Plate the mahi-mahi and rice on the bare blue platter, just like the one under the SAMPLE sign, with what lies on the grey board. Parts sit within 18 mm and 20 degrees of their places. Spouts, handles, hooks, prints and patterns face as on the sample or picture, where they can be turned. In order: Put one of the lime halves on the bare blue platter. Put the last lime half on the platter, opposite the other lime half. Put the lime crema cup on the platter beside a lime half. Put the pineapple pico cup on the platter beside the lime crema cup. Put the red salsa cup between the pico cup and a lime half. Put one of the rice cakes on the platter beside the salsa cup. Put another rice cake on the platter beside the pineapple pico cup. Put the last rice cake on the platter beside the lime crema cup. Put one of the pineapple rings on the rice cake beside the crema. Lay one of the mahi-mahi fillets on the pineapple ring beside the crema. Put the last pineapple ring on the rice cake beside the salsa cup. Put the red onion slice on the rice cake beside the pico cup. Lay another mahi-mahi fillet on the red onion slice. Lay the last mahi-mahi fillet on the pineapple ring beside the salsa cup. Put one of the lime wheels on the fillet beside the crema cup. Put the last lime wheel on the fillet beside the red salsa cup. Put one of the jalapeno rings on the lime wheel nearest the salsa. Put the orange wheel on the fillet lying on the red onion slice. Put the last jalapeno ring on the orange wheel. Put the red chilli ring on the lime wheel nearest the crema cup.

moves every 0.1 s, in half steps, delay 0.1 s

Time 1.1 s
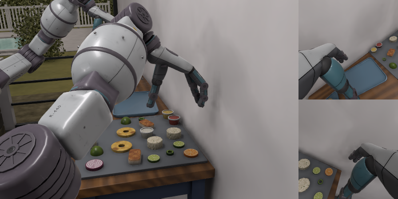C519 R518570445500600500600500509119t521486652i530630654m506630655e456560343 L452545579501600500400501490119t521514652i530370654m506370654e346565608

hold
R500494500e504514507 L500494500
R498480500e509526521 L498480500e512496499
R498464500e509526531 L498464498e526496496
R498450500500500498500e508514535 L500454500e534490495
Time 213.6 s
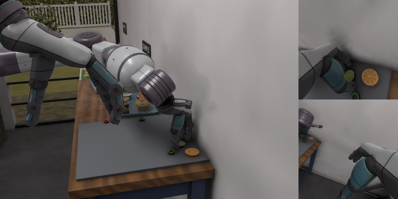C519 R467546366501600500600499509119t521486652i530630654m506630655e392549276 L525616475501600501451501413052t521478653i534406654m509406654e439544538

L500500500
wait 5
Lt500495500i500502500m500502500
Lt500493500i500505500m500505500
Lt500493500i500508500
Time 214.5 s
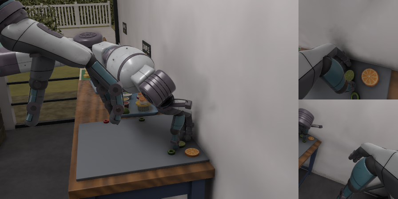C519 R467546366501600500600499509119t521486652i530630654m506630655e392549276 L525616475501600501451501413051t521477653i534406654m509406654e439544538

Lt500495500i500505500m500505500
Lt500496500i500504500m500505500
Li500503500m500505500
Lt500498499i500501500m500501500
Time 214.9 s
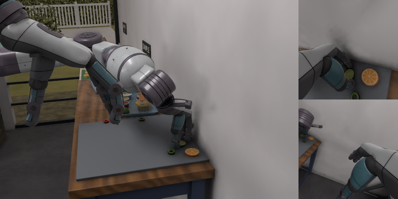C519 R467546366501600500600499509119t521486652i530630654m506630655e392549276 L525616475501600500451501413037t522470654i534413654m509413654e439544538

Lt500498499i500501500
Lt500497499i500501500m500500499
Lm500501500
Lt500498500
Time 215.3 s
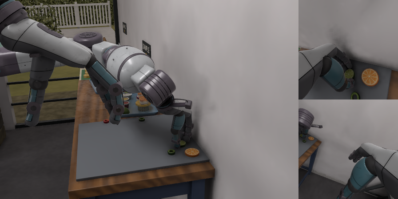C519 R467546366501600500600499509119t521486652i530630654m506630655e392549276 L525616475501600501451501413034t522468653i534415654m509413654e439544538

hold
hold
L492500502500506502500
L482500504500512502500
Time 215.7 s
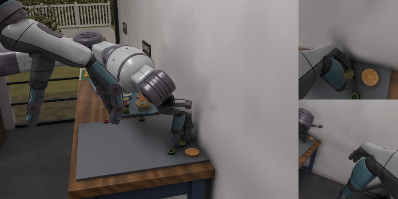C519 R467546366501600500600499509119t521486652i530630654m506630655e392549276 L525616475501600501451501413034t522468653i534415655m509414655e439544538

L473498508500520500500
L463498510498524500500
L454500512498528500500
L447500512498528500500e465488557
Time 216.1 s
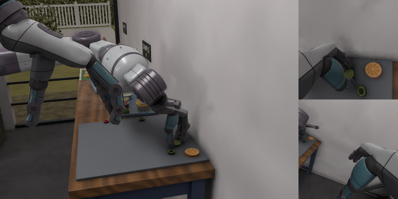C519 R467546366501600500600499509119t521486652i530630654m506630655e392549276 L519615476500600501440501420033t522468653i534415655m509414655e435543545

L445500512498528502500
L447500512500528502500
L454504512500528502500t500498500
L463502510498526502500i500501500
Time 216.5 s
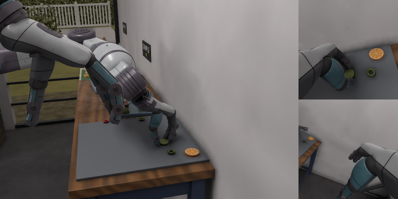C519 R467546366501600500600499509119t521486652i530630654m506630655e392549275 L508615479500600501424501435032t522468653i534415655m509414655e428541557

L473502506498522502500
L482500504498516500500
L492500502498508500500t500499500
Lt500501500i500499500m500499500
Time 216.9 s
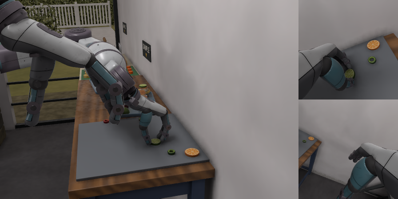C519 R467546366501600500600499509119t521486652i530630654m506630655e392549275 L502615480500600500415500448032t522467653i534415655m509414655e422542565

L500500500
Lt500502500i500498500m500498500
Li500498500
Lt500504500i500497500m500497500
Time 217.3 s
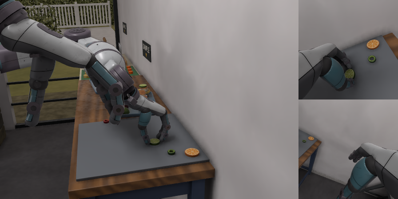C519 R467546366501600500600499509119t521486652i530630654m506630655e392549276 L501615480500600500414500449034t522468653i534414655m509413655e421542566

Lt500507500i500494500m500494500
Lt500508500i500493500m500494500
Lt500506500
L500498500
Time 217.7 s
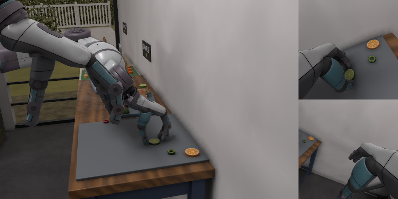C519 R467546366501600500600499509119t521486652i530630654m506630655e392549276 L501615480500600500414500449047t521475653i534408655m509407655e421542566

L500496500
L500496500
L500494500500506500500e497490503
L500494500500514500500
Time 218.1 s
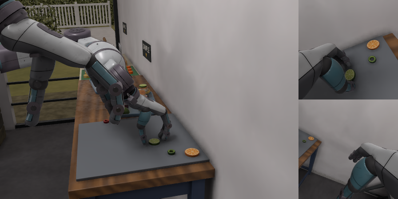C519 R467546366501600500600499509119t521486652i530630654m506630655e392549276 L501614480500600500414500449052t521478653i534406655m509406655e421541566

L500492500500522500500
L500490500500530500500
L500490502500532500500
L500492500500534500500e475492526
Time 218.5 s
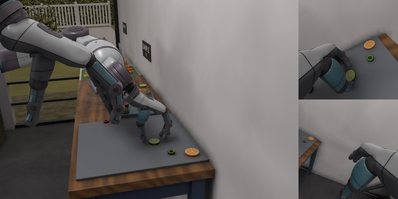C519 R467546366501600500600499509119t521486652i530630654m506630655e393550276 L501613480500600500407500462052t521478653i534406655m509406655e419540569

Re500500500 L500492500498534500500
L500492500498532500500
L498494502498532500500
L500488500498532500500
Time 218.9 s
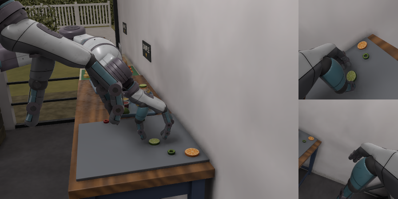C519 R467547366501600500600499509119t521486652i530630654m506630655e392550276 L501611480500600501401500486052t521478653i534406655m509406655e414540574

L500496502498526500500e485496514
L500500500498520500500
L500502500
L500502500
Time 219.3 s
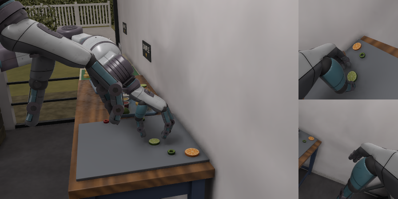C519 R467546366501600500600499509119t521486652i530630654m506630655e393550276 L501610480500600500400500506052t521478653i534406655m509406655e410539577

L500504500500500500500
L500504500
hold
hold
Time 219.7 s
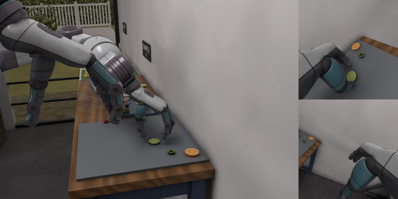C519 R467546366501600500600499509119t521486652i530630654m506630655e393550276 L501611480500600500400500507052t521478653i534406655m509406655e410540577

hold
L502502500
L504504501
L507508503
L507510503
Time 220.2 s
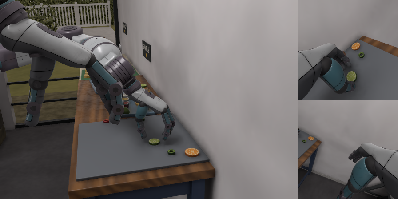C519 R467546366501600500600499509119t521486652i530630654m506630655e393550276 L502611481500600500400500507052t521478653i534406655m509406655e410540577

L505510503
L502510502
L500510500
L500510500
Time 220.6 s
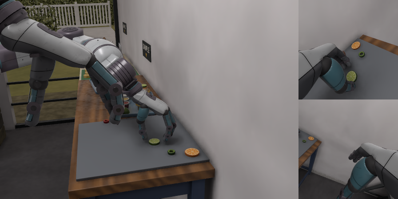C519 R467546366501600500600499509119t521486652i530630654m506630655e393550276 L503613481500600500400500507052t521478653i534406655m509406655e411541577

L500510500
L500510500
L500508500
L500506500
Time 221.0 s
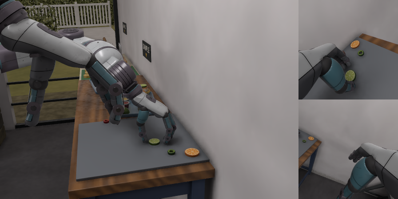C519 R467546366501600500600499509119t521486652i530630654m506630655e393550276 L503615481500600500400500507052t521478653i534406655m509406655e411543577

L500500500
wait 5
L500504500
L500508500t500496500i500502500m500502500
L500510500t500493500i500505500m500505500
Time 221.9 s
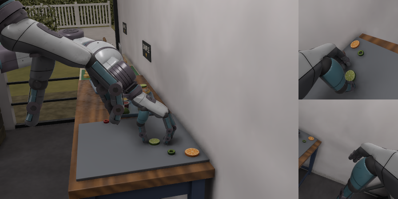C519 R467546366501600500600499509119t521486652i530630654m506630655e393550276 L503616481500600500400500507051t521478653i534406655m509406654e411543577

hold
Li500505500m500505500
Lt500495500i500505500m500505500
Lt500495500i500505500m500505500
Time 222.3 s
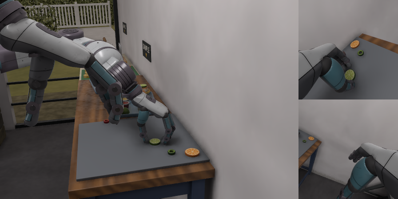C519 R467546366501600500600499509119t521486652i530630654m506630655e393550276 L503616481500600500400500507042t521474654i534411655m509412655e411543577

Lt500498500i499501500m500501500
Lt500497499i499501500m500501500
Lt500497499
Li500501500
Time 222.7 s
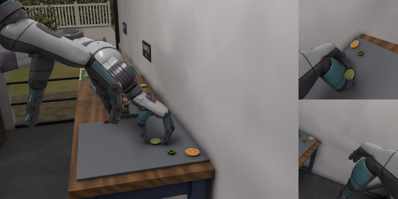C519 R467546366501600500600499509119t521486652i530630654m506630655e393550276 L503616481500600500400500507037t521472653i533414655m509415655e411543577

hold
hold
L500502502
L500496502
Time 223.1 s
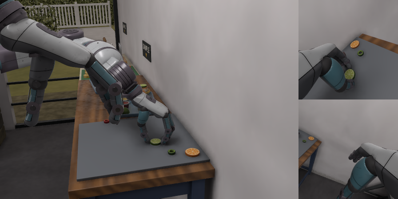C519 R467546366501600500600499509119t521486652i530630654m506630655e393550276 L503616481500600500400500507036t521471653i533414655m509415655e411543577

L500490502
L500484500
L500476498
L500470498
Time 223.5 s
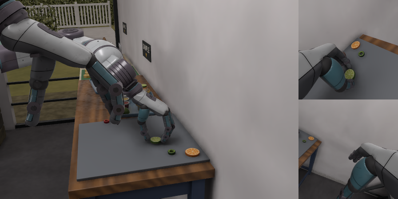C519 R467546366501600500600499509119t521486652i530630654m506630655e393550276 L503613481500600500400500507036t521471653i533414655m509415655e411542577

L500464500
L500464502e495478503
L500474500
hold
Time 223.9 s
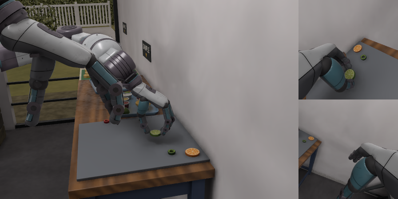C519 R467546366501600500600499509119t521486652i530630654m506630655e393550276 L503606481500600500400500507036t521471653i533414655m509415655e410539577

hold
hold
L500488502
L501472504
L500454510
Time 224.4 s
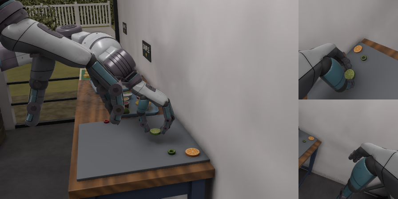C519 R467546366501600500600499509119t521486652i530630654m506630655e393550276 L503605481500600500400500507036t521471653i533414655m509415655e410538577

L496444519e480472513
L493438543
L489442564
L488458585
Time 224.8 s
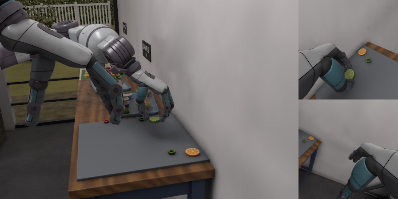C519 R467546366501600500600499509119t521486652i530630654m506630655e393550276 L502593485500600500400500507036t521471653i533414655m509415655e406533580

L486474595e435502547
L483488602e429506548
L483496602e430510544
L483502602e429516542
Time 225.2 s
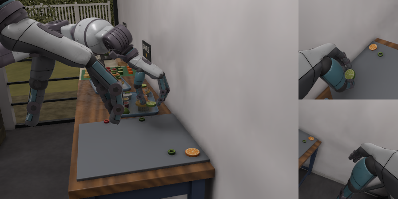C519 R467546366501600500600499509119t521486652i530630654m506630655e393550276 L499587505500600500400500507036t521471653i533414655m509415655e392534590

L485502601e432518537
L486498603e435518533
L484502604e433518531
L483500602e438514526
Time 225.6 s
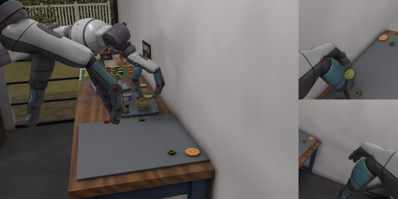C519 R467546366501600500600499509119t521486652i530630654m506630655e393550276 L496587527500600500400500507036t521471653i533414655m509415655e377537598

L483500600e440516524
L485500601e441516521
L485508600e447518518
L488516593e452516515
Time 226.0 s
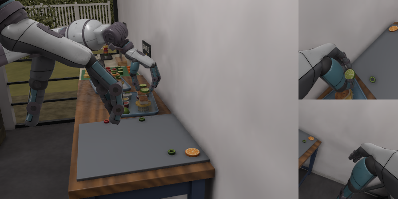C519 R467546366501600500600499509119t521486652i530630654m506630655e393550276 L492587549500600500400500507036t521471653i533414655m509415655e364541603

L487528581e461514511
L491538559e469514509
L495540534e483514506
L499534513500502500500e492510502
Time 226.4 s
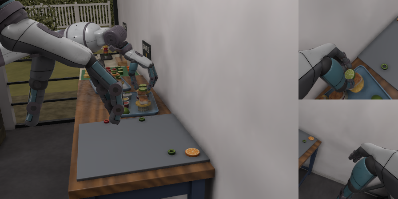C519 R467546366501600500600499509119t521486652i530630654m506630655e393550276 L490592566500600500400500507036t521471653i533414655m509415655e356544606

L500526502e498504500
hold
hold
hold
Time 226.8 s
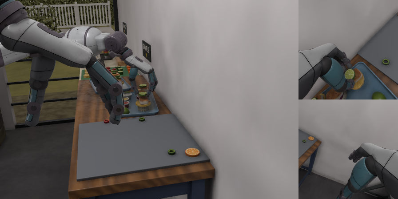C519 R467546366501600500600499509119t521486652i530630654m506630655e393550276 L490598568500600500400500508036t521471653i533414655m509415655e355545606

L500508500
L500516500
L500518500
L500512500t500499500
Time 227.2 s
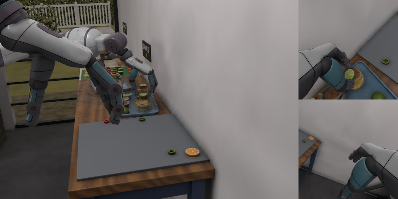C519 R467546366501600500600499509119t521486652i530630654m506630655e393550276 L490600568500600500400500508036t521471653i533414655m509415655e355546606

L500508500
Lt500501500m500499500
L500502498i500499500
Lt500502500i500498500m500498500
